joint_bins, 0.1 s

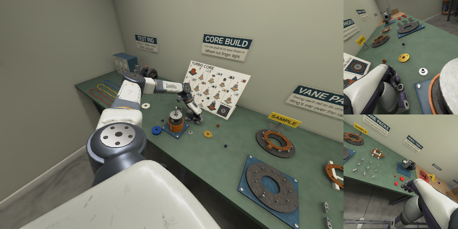R joints -42 72 87 115 90 -98 7, 343 -523 1175, 0 0 -100, 100 0 0, 96, tips 15 -12 123, 21 106 124, 4 106 125, -13 107 122, -28 104 102. L joints 75 70 -98 72 135 -64 -72, 493 428 865, -21 -13 -97, -51 86 0, 18, tips 17 -24 106, 17 -70 108, 6 -44 74, -10 -40 66, -21 -39 59. Torso joints 709. Base. Head 57 43. Camera 95 69 1426, 40 61 -69, 84 -54 0

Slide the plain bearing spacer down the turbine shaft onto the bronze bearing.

128 128 128 128 128 128 128 255 128 128 128 128 128 128 128 128 128 128 128 128 128 128 128 128 128 128 128 128 128 128 35 129 124 127 129 133 127 128 128 128 128 128 128 128 128 128 128 128 128 128 128 128
